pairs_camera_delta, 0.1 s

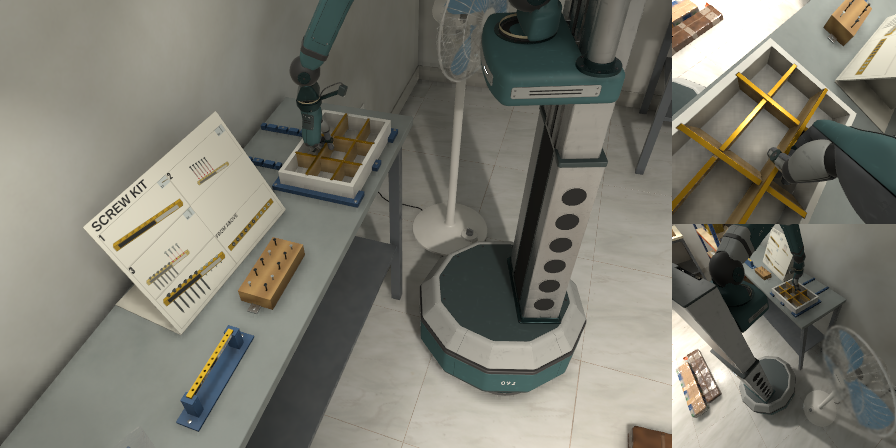R -28 -227 1578, 34 18 92, -32 95 -6, 0, tips 38 60 114, 19 44 117, 5 43 114. Base. Camera 1837, -8 -71 -70

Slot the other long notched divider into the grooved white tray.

position x=+1 y=+5 z=+4 rotation rx=+0.0 ry=+0.2 rz=-0.1 thumb thumb_x=-7 thumb_y=+4 thumb_z=-1 index index_x=+1 index_y=-4 index_z=-2 middle middle_x=+0 middle_y=+0 middle_z=+0 | base forward=+0 left=+0 turn_left=+0.0
